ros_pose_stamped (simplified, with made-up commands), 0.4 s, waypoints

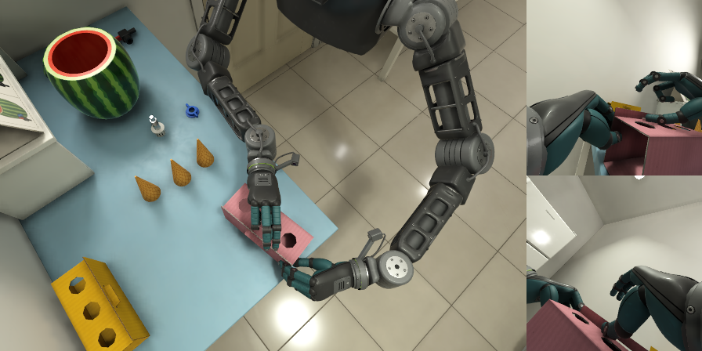R 607 261 123, 68 57 -46, 35 30 89, 50, tips 15 14 124, 24 79 125, 6 79 125, -10 40 66. L 617 319 54, 24 -87 -43, -85 2 -53, 0, tips 16 -40 124, 24 -57 126, 7 -49 124, -10 -43 56. Base. Camera 718 328 745, -31 -25 -92, -63 78 1
right_pose: {position: {x: 0.6066, y: 0.2613, z: 0.1234}, orientation: {x: 0.359, y: 0.776, z: 0.469, w: 0.221}}
right_gripper: {position: 0.0501}
right_thumb: {thumb_x: 0.0152, thumb_y: 0.0140, thumb_z: 0.1239}
right_index: {index_x: 0.0237, index_y: 0.0790, index_z: 0.1251}
right_middle: {middle_x: 0.0064, middle_y: 0.0793, middle_z: 0.1251}
right_ring: {ring_x: -0.0098, ring_y: 0.0402, ring_z: 0.0663}
left_pose: {position: {x: 0.6165, y: 0.3185, z: 0.0537}, orientation: {x: 0.485, y: -0.693, z: 0.503, w: 0.176}}
left_gripper: {position: 0.0000}
left_thumb: {thumb_x: 0.0161, thumb_y: -0.0396, thumb_z: 0.1238}
left_index: {index_x: 0.0244, index_y: -0.0568, index_z: 0.1258}
left_middle: {middle_x: 0.0067, middle_y: -0.0491, middle_z: 0.1239}
left_ring: {ring_x: -0.0099, ring_y: -0.0433, ring_z: 0.0559}
base: {forward: 0.0000, left: 0.0000, turn_left: 0.000}

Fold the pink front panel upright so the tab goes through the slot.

right_pose: {position: {x: 0.6023, y: 0.2540, z: 0.1472}, orientation: {x: 0.359, y: 0.783, z: 0.453, w: 0.229}}
right_gripper: {position: 0.0471}
right_thumb: {thumb_x: 0.0152, thumb_y: 0.0167, thumb_z: 0.1244}
right_index: {index_x: 0.0237, index_y: 0.0765, index_z: 0.1251}
right_middle: {middle_x: 0.0064, middle_y: 0.0768, middle_z: 0.1250}
right_ring: {ring_x: -0.0098, ring_y: 0.0402, ring_z: 0.0659}
left_pose: {position: {x: 0.6151, y: 0.3174, z: 0.0521}, orientation: {x: 0.484, y: -0.694, z: 0.503, w: 0.177}}
left_gripper: {position: 0.0035}
left_thumb: {thumb_x: 0.0160, thumb_y: -0.0363, thumb_z: 0.1239}
left_index: {index_x: 0.0246, index_y: -0.0604, index_z: 0.1260}
left_middle: {middle_x: 0.0069, middle_y: -0.0524, middle_z: 0.1242}
left_ring: {ring_x: -0.0099, ring_y: -0.0434, ring_z: 0.0559}
